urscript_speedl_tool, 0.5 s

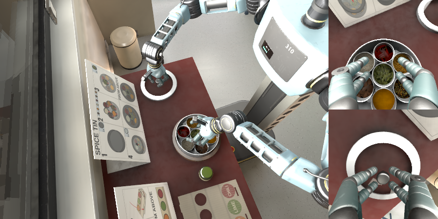R -92 869 574, 0 100 0, -78 0 62, 22, tips 19 -19 131, 19 19 130, -19 19 130, -19 -20 130. L 71 834 285, -52 84 13, 25 0 97, 60, tips 19 38 131, 19 -38 131, -19 -38 131, -19 37 131. Base. Camera 910, -6 90 43, 100 7 0

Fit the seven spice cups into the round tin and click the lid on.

speedl(in_tool([-0.001, -0.001, 0.001, 0.00, 0.00, 0.00]), a=5) # right
rq_move(207) # right
set_thumb([0.000, 0.003, 0.001]) # right
set_index([0.000, -0.003, 0.001]) # right
set_middle([0.000, 0.002, 0.001]) # right
set_ring([0.000, 0.001, 0.002]) # right
speedl(in_tool([0.000, 0.000, 0.000, 0.00, 0.00, 0.00]), a=5) # left
rq_move(115) # left
set_thumb([0.000, 0.000, 0.000]) # left
set_index([0.000, 0.000, 0.000]) # left
set_middle([0.000, 0.000, 0.000]) # left
set_ring([0.000, 0.000, 0.000]) # left
set_base([0.000, 0.000, 0.000])
